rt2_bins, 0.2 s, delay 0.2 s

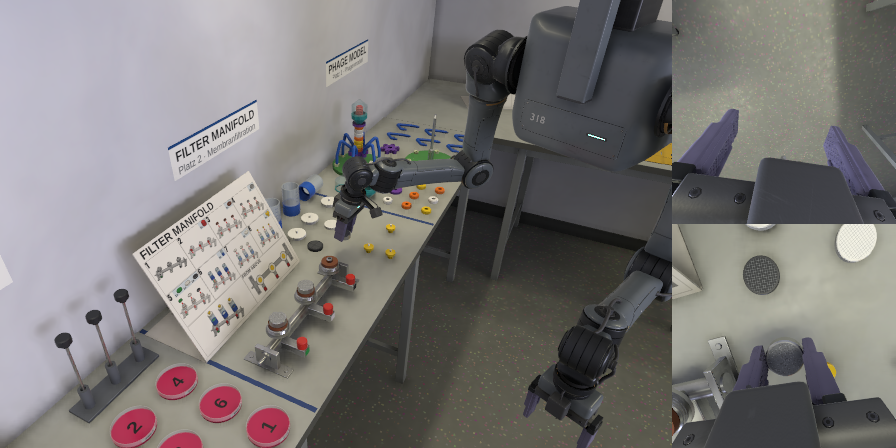R 333 -450 80, 6 -19 -98, -95 -31 0, 39. L 437 275 61, 0 0 -100, 0 -100 0, 94. Base. Camera 1116 437 904, -54 -63 -56, -76 65 0

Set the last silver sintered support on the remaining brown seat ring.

0 153 145 143 129 127 140 180 128 128 128 128 128 128 0 128 128 128
